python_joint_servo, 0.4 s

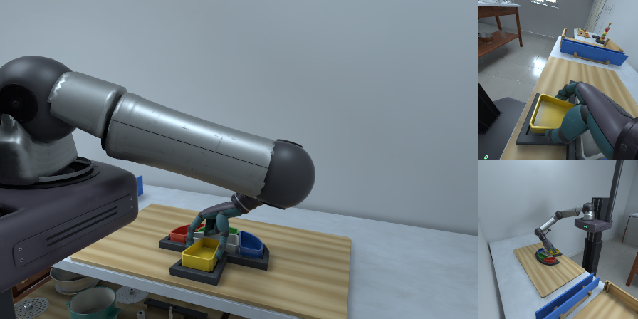R joints 64 106 73 81 -57 79 -69, 421 -52 62, -43 6 -90, 5 100 4, 67, tips 15 5 124, 23 86 125, 7 87 125, -10 43 56, -22 42 51. Torso joints 855. Base. Camera -260 -448 501, 88 40 -25, 42 -91 3
arm.servo_j([1.111, 1.852, 1.268, 1.410, -0.995, 1.386, -1.211])
arm.gripper.move(0.067)
arm.move_thumb(0.015, 0.005, 0.124)
arm.move_index(0.023, 0.086, 0.125)
arm.move_middle(0.007, 0.087, 0.125)
arm.move_ring(-0.010, 0.043, 0.056)
arm.move_little(-0.022, 0.042, 0.051)
torso.move(0.855)
base.move(0.000, 0.000, 0.000)

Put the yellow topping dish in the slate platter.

arm.servo_j([1.107, 1.863, 1.256, 1.397, -1.002, 1.376, -1.225])
arm.gripper.move(0.052)
arm.move_thumb(0.016, 0.018, 0.124)
arm.move_index(0.023, 0.079, 0.125)
arm.move_middle(0.007, 0.080, 0.124)
arm.move_ring(-0.010, 0.044, 0.056)
arm.move_little(-0.021, 0.042, 0.051)
